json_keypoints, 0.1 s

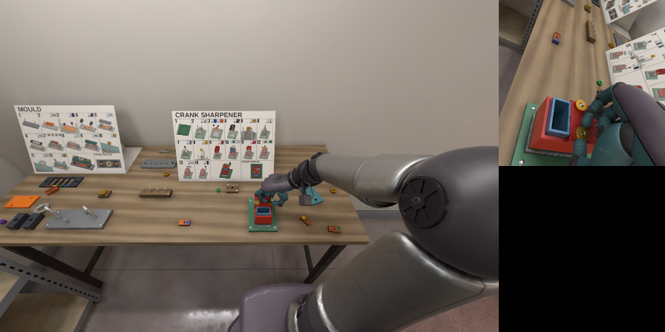R 388 86 871, -3 9 -100, 32 95 7, 7, tips 17 31 107, 18 62 108, 7 45 63, -10 42 56, -22 42 51. Base. Head 0 45. Camera 22 154 1417, 71 0 -71, 0 -100 0
{"arm": {"points": [391.4, 75.6, 990.1, 383.4, 73.1, 869.6, 392.1, 98.8, 871.6], "thumb": [16.6, 31.1, 106.6], "index": [18.0, 61.6, 107.8], "middle": [6.5, 45.2, 63.2], "ring": [-9.9, 42.4, 56.2], "little": [-22.2, 41.6, 51.0]}, "base": [0.0, 0.0, 0.000], "head": [0.001, 0.782]}

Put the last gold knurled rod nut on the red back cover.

{"arm": {"points": [392.1, 77.1, 991.7, 392.9, 71.6, 870.7, 383.8, 103.2, 873.7], "thumb": [15.8, 26.9, 107.3], "index": [17.3, 65.1, 107.7], "middle": [6.5, 45.2, 63.1], "ring": [-10.0, 42.6, 56.1], "little": [-21.9, 41.6, 50.9]}, "base": [0.0, 0.1, 0.000]}
